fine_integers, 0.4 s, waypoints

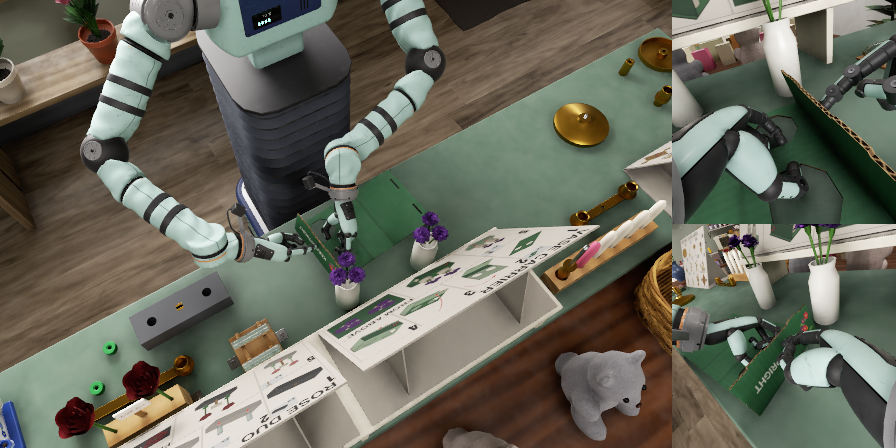R 450 -193 908, -41 73 -54, 91 37 -19, 0, tips 27 66 80, 27 93 102, 4 34 53. L 493 -120 858, 6 -52 -85, -99 -12 0, 15, tips 15 -20 91, 16 -57 92, 5 -38 53. Base. Camera 969 -357 1962, -42 22 -88, 50 87 -2
44984,-19305,90810,-13133,-17406,-4799,0,2710,6581,7961,2678,9282,10191,444,3389,5330,49257,-12000,85830,20348,-17961,5806,1483,1547,-1981,9093,1624,-5664,9195,530,-3785,5262,0,0,0

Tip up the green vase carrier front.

43725,-23054,88710,-13082,-17390,-4752,0,2770,6588,7988,2440,9290,10189,442,3391,5320,49271,-12055,85663,20388,-17955,5835,37,1641,-3534,8463,1777,-3993,8364,530,-3787,5253,-4,24,1
